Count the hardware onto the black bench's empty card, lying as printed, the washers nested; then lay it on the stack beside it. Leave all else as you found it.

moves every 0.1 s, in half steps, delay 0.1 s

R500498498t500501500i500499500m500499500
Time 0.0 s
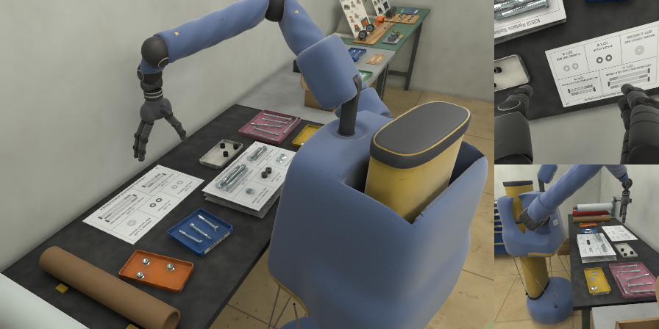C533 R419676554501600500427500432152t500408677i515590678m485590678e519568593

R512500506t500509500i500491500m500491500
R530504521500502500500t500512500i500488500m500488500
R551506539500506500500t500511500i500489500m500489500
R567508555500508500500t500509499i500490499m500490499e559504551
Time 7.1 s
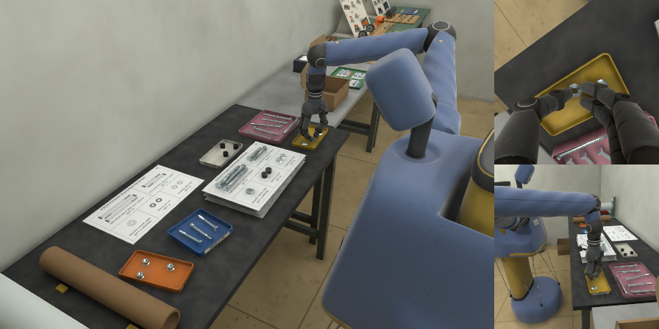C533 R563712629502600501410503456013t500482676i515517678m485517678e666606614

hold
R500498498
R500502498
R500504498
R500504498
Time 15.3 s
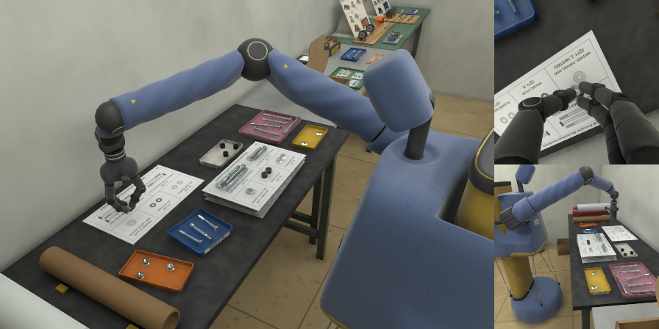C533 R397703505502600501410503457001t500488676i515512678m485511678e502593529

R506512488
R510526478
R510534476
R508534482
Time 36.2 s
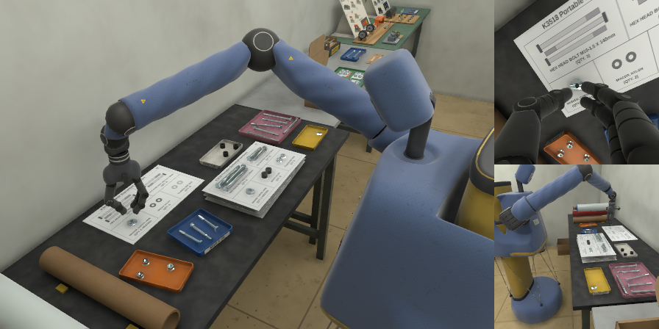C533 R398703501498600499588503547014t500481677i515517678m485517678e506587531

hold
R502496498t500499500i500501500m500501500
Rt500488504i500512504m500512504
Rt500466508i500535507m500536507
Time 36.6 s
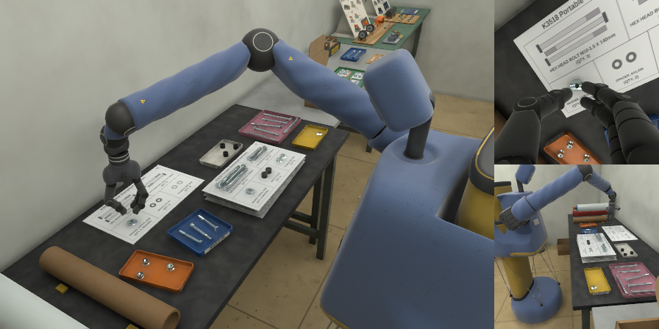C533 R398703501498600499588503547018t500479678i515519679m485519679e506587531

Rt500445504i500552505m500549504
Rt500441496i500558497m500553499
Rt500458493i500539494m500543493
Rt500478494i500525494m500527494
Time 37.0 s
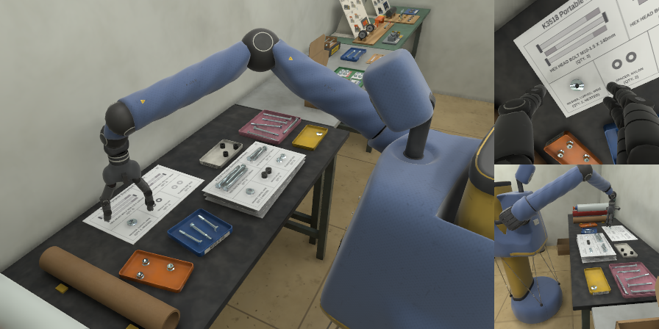C533 R398703501498600499588503547139t500416680i515579682m485577683e506587531

Rt500492497i500511496
Rt500497499m500505498
R504494500t500503499i500497499m500497499
R508476506t500511500i500489500m500489500
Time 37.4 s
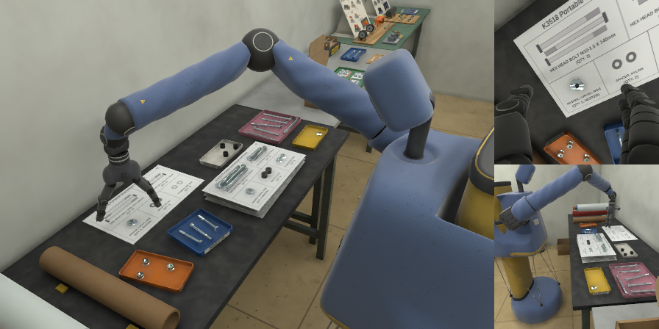C533 R398703501498600499588503547152t500409677i515589678m485589679e506587531

R518460518t500511500i500488500m500489500
R537462545500496500500t500511499i500489499m500490499
R557476569500490500500t500508499i500490499m500490499
R566488583500488500500t500506500i500489500m500490500
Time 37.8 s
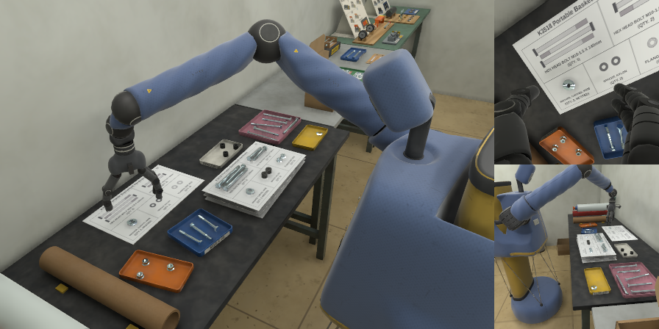C533 R405696510497600499587503550128t500424677i515574678m485574678e513580539

R568494585500488500500t500505500i500488500m500488500
R570496585500488498500t500506500i500487500m500488500
R570496585502488498500t500507500i500488500m500489500
R570496585502490498500t500508500i500488500m500488500
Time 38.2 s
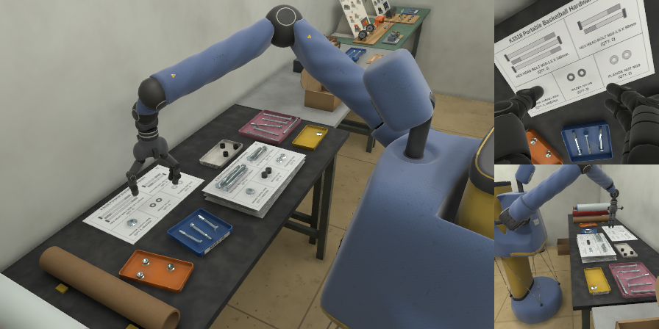C533 R420696528497600499582503558106t500431677i515559678m485561678e526575556

R570498583500490498500t500509500i500488500m500488500e559482557
R568498585500488498500t500509500i500488496m500488499
R568496585502488498500t500509500i500488491m500488493
R568498583502488498500t500509500i500487484m500488488
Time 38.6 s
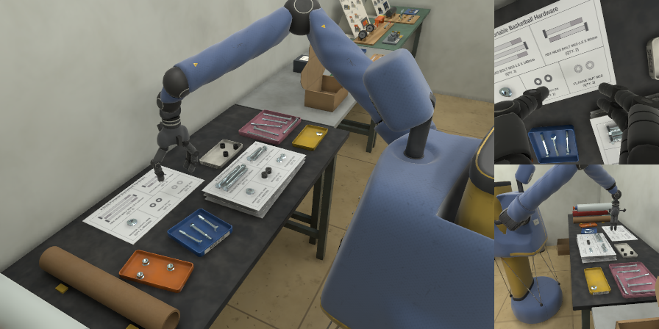C533 R435696547498600499577502564081t500441677i515544674m485546676e541571568

R568498583500488500500t500509500i500488486m500487484
R568496585500488500500t500510498i500489491m500489488e565506561
R570496585502488498500t500512490i500490496m500490493e563514563
R568498585502490498500t500512486i500490499m500491498e563528569
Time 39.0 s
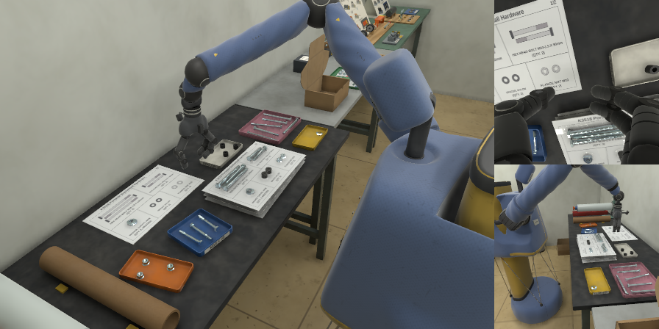C533 R450696565498600499570502571054t500454674i515530661m485531661e556570581

R568498583502490498500t500512484i500487499m500487499e565530567
R570498583500488498500t500511490i500489500m500488500e567536567
R568496583502488498500t500508495i500495500m500495500e567532559
R568498585502490498500t500507499i500496500m500495500e565520545
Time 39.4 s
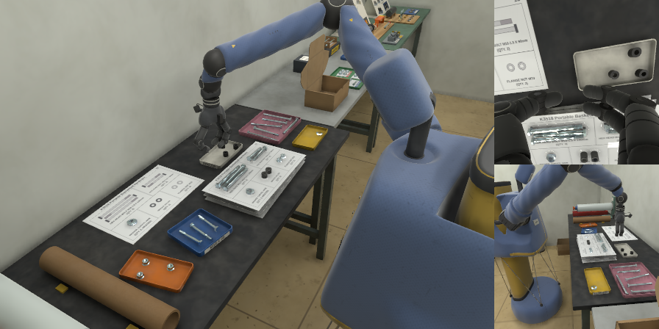C533 R465696584498600499564502577027t500468659i515517660m485519660e572577595

R568498585502488498500t500505500e563506531
R570496585502488498500t500506500e563508531
R570496583502488498500t500507500e567530543
R570498585502490498500t500507500e565532541
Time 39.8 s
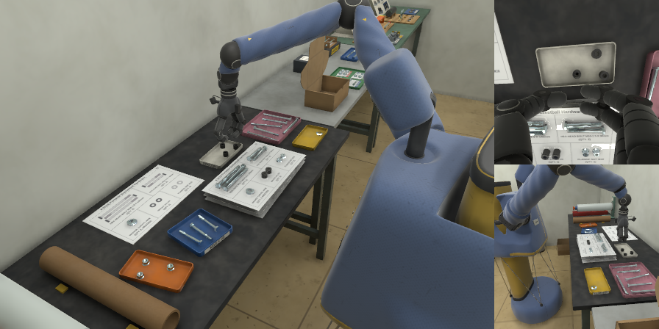C533 R480696602498600499557502582018t500475659i515515660m485516660e587579603

R568498587502490498500t500506500e562520527
R568494583502488498500t500505500e558508517
R568496581502488498500t500501499i500499499m500498499e556508515
R568496585502488500500t500502498i500498499m500497499e556508515
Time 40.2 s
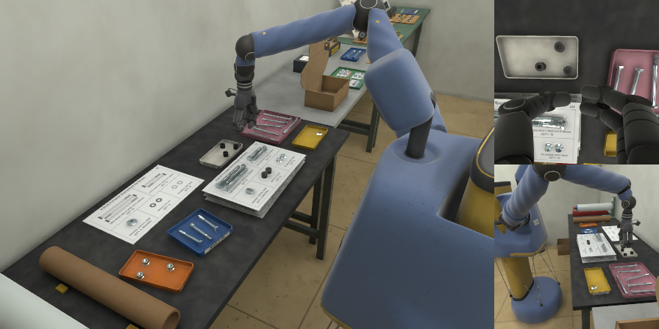C533 R494696620499600499550501587012t500481659i515515660m485516660e602582608

R570498587502488500500t500501500i500499500m500499500e552508513
R570498585502488498500t500503500i500499500m500499500
R568496583502490498500t500501501i500501501m500502501
R565496579502490498500
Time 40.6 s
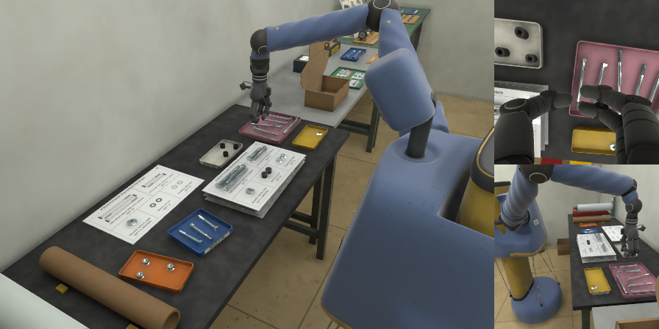C533 R507696637499600499543501590009t500483658i515514659m485514660e611583610

R563500575502490498500
R555504565502490500500
R547506555502492500500i500501500e520508506
R535508543502494498500
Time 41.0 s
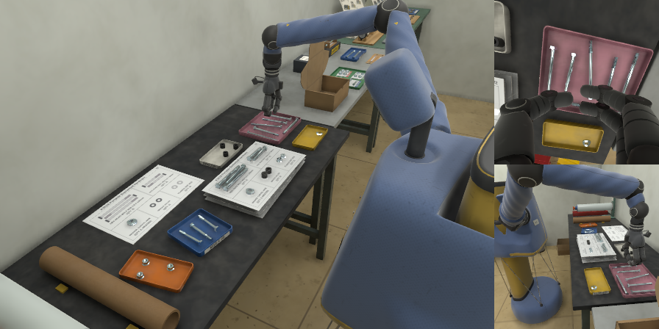C533 R520697653499600499536501593010t500483658i515515660m485516660e620585612

R523506528502496498500
R514504512
hold
R500496498502500500500
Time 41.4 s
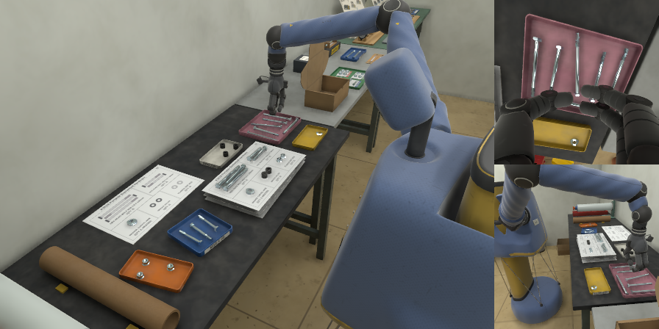C533 R525699658500600499534501594010t500483658i515516660m485516660e622586612

hold
R496500498
R486514502500498500500
R474532506500496500500
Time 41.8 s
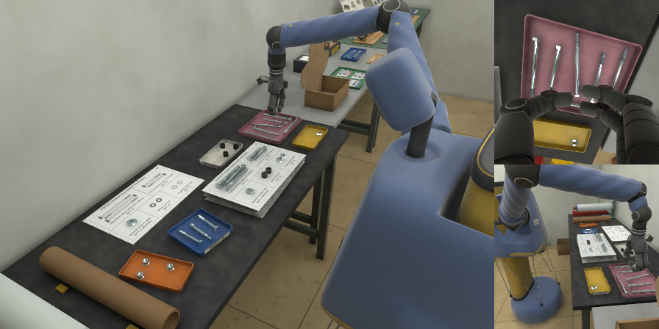C533 R523700659500600500533500594010t500483658i515516660m485516660e621586613

R466548509500494500500e464550523
R464554509502494500500e465560527
R476554508502494500500e472546519
R486544502
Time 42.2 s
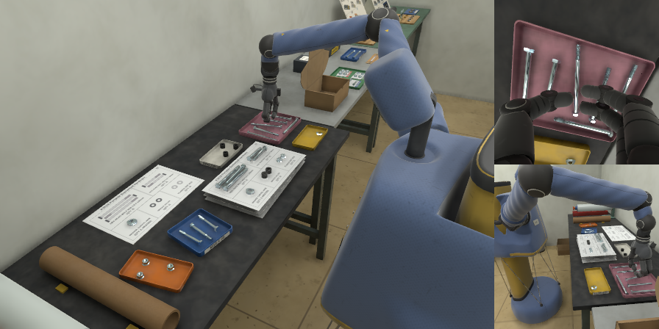C533 R517712661500600500529500596010t500483658i515516660m485516660e613595616

R494532498500498502500
R498520496
R500510498
hold
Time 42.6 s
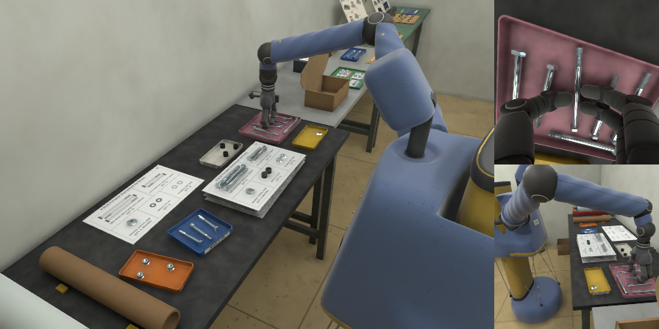C533 R516718661500600500528500596010t500483658i515516660m485516660e612598618

R500496498
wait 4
R500496496
hold
hold
Rt500501500i500499500m500499500
Rt500505500i500495500m500495500
R500498498
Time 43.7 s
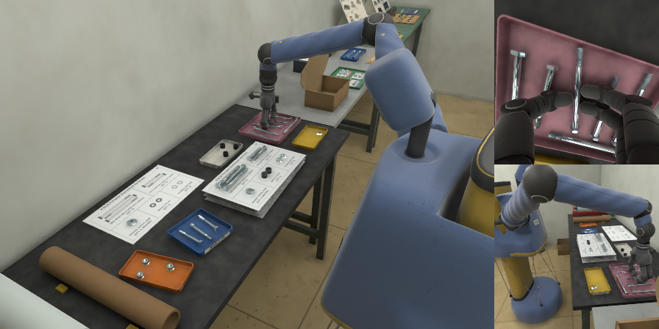C533 R516718661500600500529500596009t500483658i515515660m485515660e612598618

Rt500504500i500495500m500495500
Rt500499500i500499500m500499500
Rt500501499i500498499m500498499
Rt500502498i500498498m500498498
Rt500503498m500497498
Ri500498499
R500494496
R500474496
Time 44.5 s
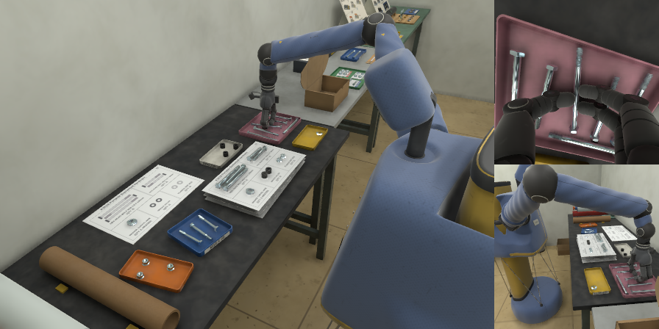C533 R516718661500600500528500596003t500486658i515512660m485512660e612598618

R500448496500504500500t500503499
R492422490500512502500
R480412478500520502500t500504498i500497499m500497499
R459424455500524502500
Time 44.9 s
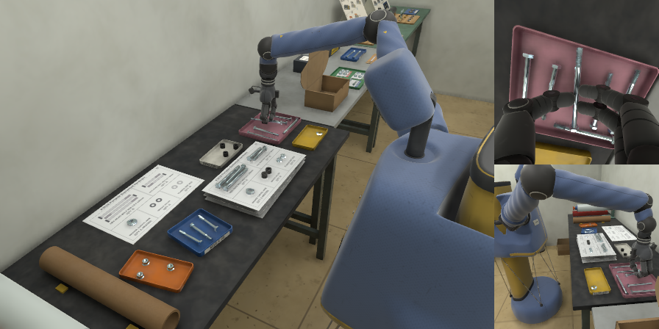C533 R515709660499600500532501595003t500486659i515512660m485511660e614594616

R439446435498526502500t500505497i500496498m500496498e460480487
R427472423498528502500e450488489
R425488421498528502500t500506496i500495497m500495497
R424496419498526502500
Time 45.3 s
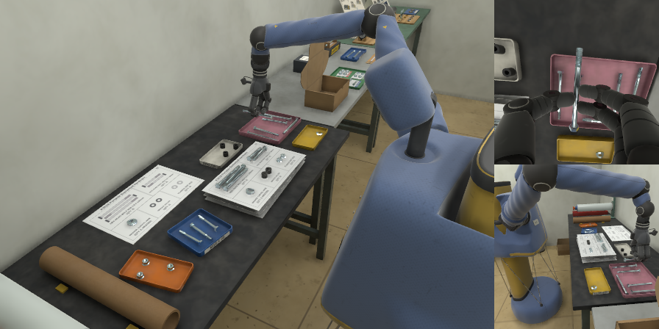C533 R501697647497600500552502585003t500486659i515512660m485511660e606589613

R424496419498526504500
R424496417498526504500
R424496419498528504500
R424498419498528504500e438506489
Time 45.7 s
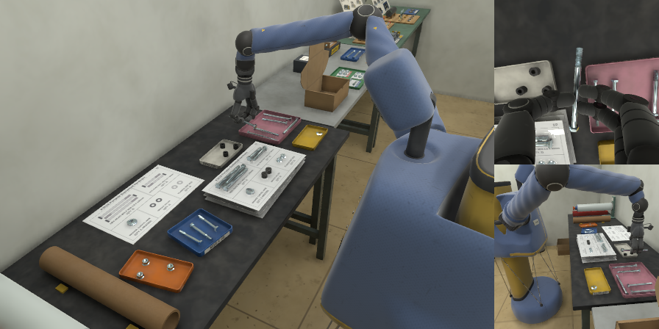C533 R485697630495600500568503574003t500486659i515512660m485511660e594590611

R424496419498526504500
R424494419498526504500
R426498419498526504500
R424498419498526504500
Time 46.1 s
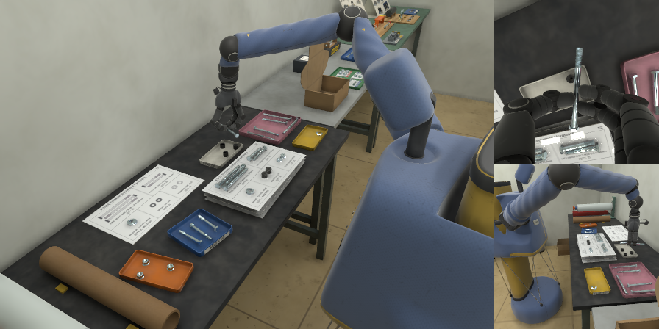C533 R468697613493600500581505558003t500486659i515512660m485511660e580591608

R424496419498526504500
R424496419498528504500e428508475
R424496419498528504500e429508471
R424496419500526504500e427512469
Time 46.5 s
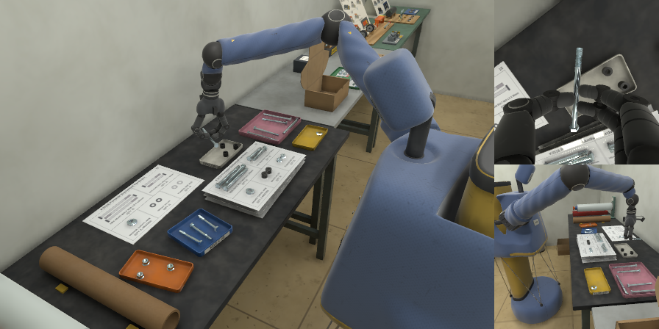C533 R454697599492600501590507543003t500486659i515512660m485511660e569592604

R424498419500526504500e425516467
R424496419498526504500e425514463
R426498419498526504500e425510457
R424496417498526504500e425492441
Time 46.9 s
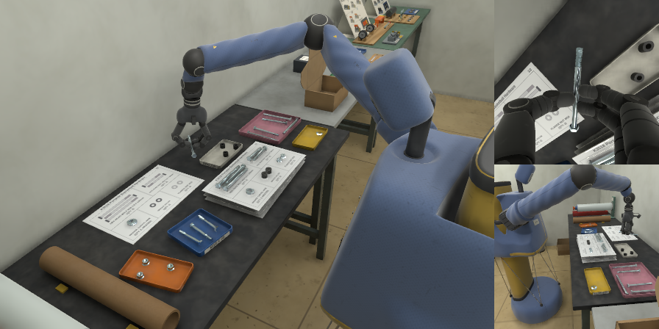C533 R435697580490599502597510522003t500486659i515512660m485511660e549593593

R424496417500528504500t500507496m500496498e423492435
R424494419500528504500e423506439
R424496419498526504500e425518443
R423498421498526504500
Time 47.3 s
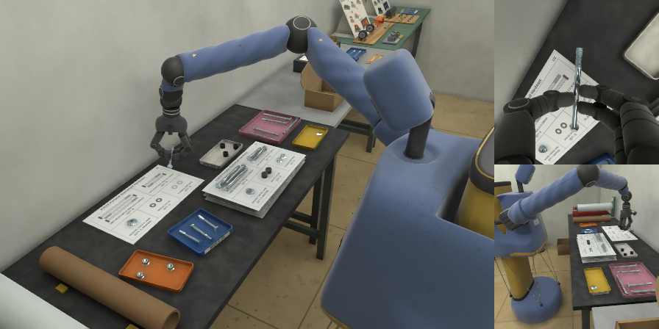C533 R419697563488599503599512502003t500486659i515512660m485511660e533593579

R426500419500526504500
R426498417500526504500e427510421
R424496417500528504500e430500409
R424496419500528504500e430510407
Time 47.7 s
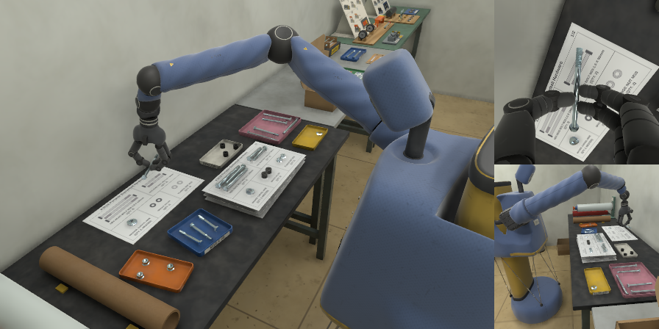C533 R404697549487599505598513485003t500486659i515512660m485512660e521595568

R425502421500526504500
R429512425500524504500
R433520429500524504500
R445532441500522504500
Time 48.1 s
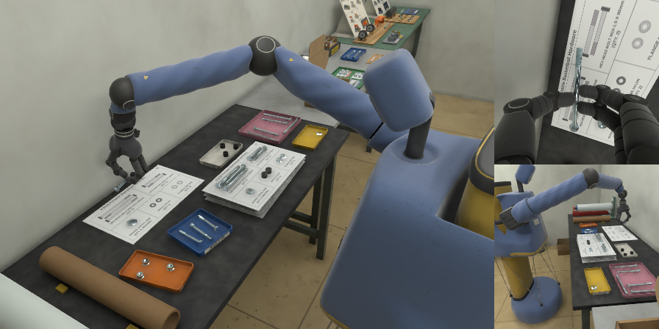C533 R386699530487599507592515464003t500486659i515512660m485512660e504601543

R459538455500518504500
R475538472500514504500
R484530480500510504500
R494516490500506502500
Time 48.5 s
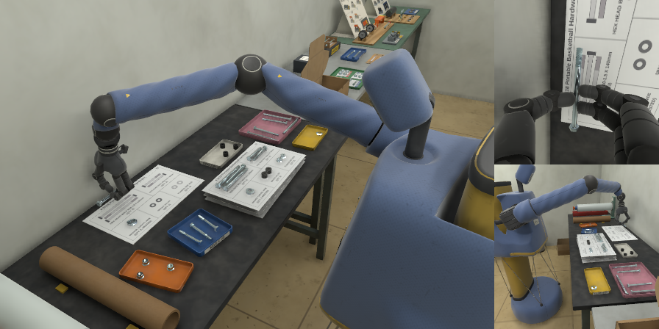C533 R378707522486599508586516452003t500487659i515512660m485512660e497609536

hold
R502496500
hold
hold
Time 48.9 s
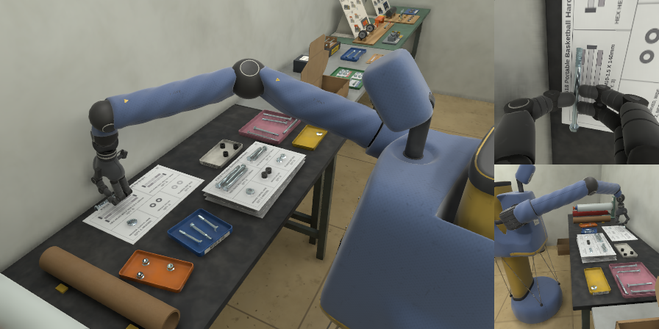C533 R377709521486599509585517451003t500486659i515512660m485512660e497610535

hold
hold
R502498500
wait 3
R504510498500500498500
R504524498498500498500
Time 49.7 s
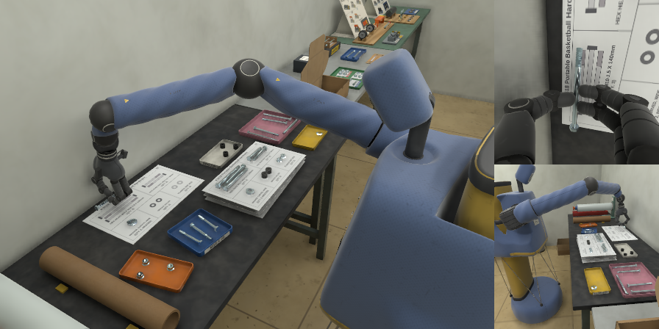C533 R378710521486599508585516451003t500486659i515512660m485512660e497610535

R502532500498500496500
R502528502
R502522498
R502512498500500500500
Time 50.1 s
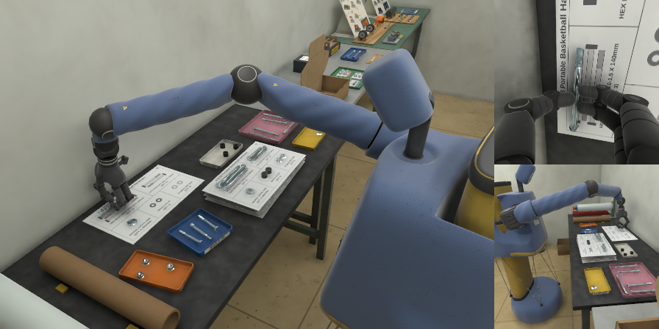C533 R378716522488599508586514451003t500487659i515512660m485512660e495614535

R502506498
R502500498
hold
hold
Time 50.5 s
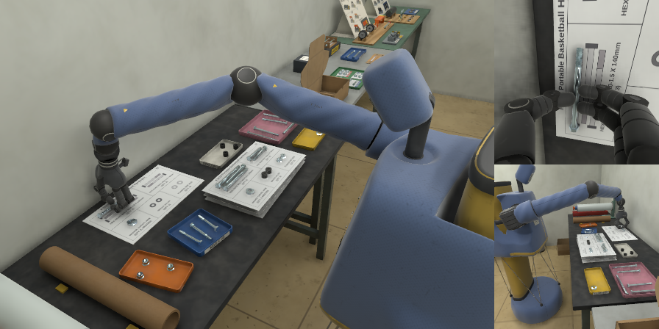C533 R378717521488599507586514450003t500486659i515512660m485512660e495615535

Rt500505496i500496498m500497499
Rt500502499i500499500m500499500
Rt500499500i500501500m500501500
Rt500498500i500502500m500502500
Rt500496500i500504500m500504500
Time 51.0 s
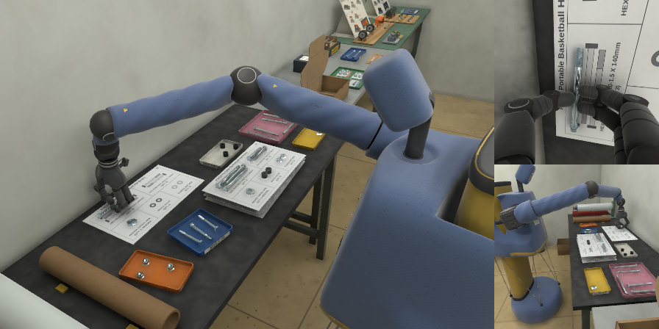C533 R378717521488599507586514450003t500486659i515512660m485512660e495615535

hold
Rt500498500
hold
R502494500
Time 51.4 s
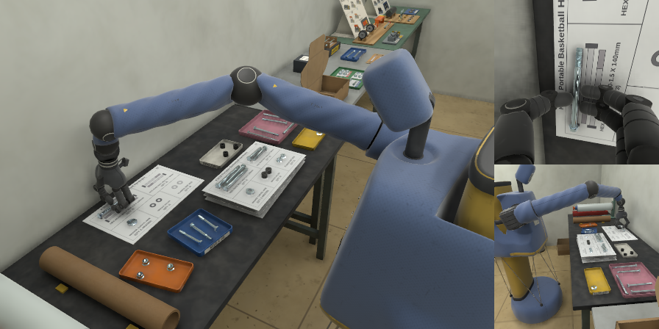C533 R378717521488599507586514451010t500483659i515516660m485515660e495615535

R504474500500498500500
R508452504500496500500
R528438521500488498500
R551440541500480496500
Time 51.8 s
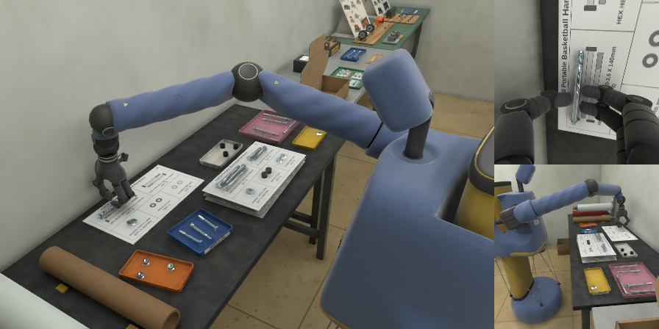C533 R380710523488599507588514454010t500483659i515516660m485516660e498610537

R571456559500476496500e553448573
R583474568500474496500
R587486572502474496500
R587490572502474494500
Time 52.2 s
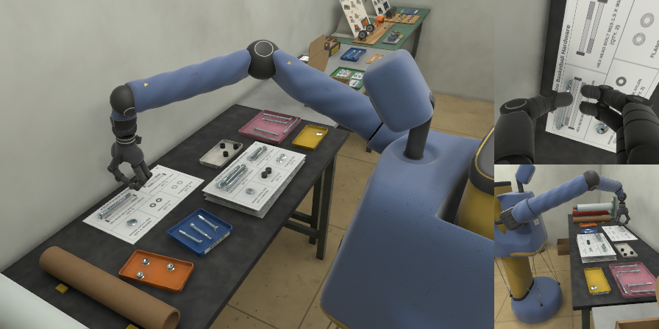C533 R396703537489599506595512471010t500483659i515516660m485516660e511599556

R585490572500474494500
R585490572500474494500
R585490572500474494500
R585490570502472494500
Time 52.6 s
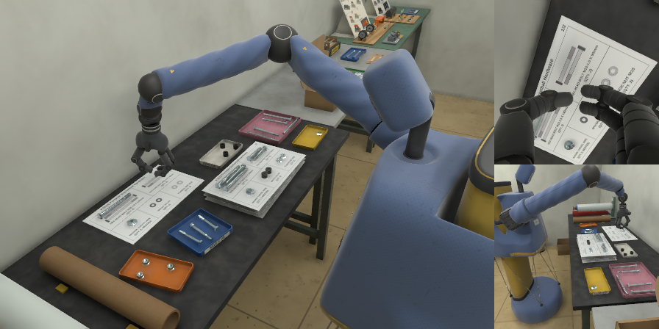C533 R414702552491599505599509490010t500483659i515516660m485516660e527593572

R587492570502474494500e567474553
R585490570502474494500
R585488570500474494500
R585490572500474494500
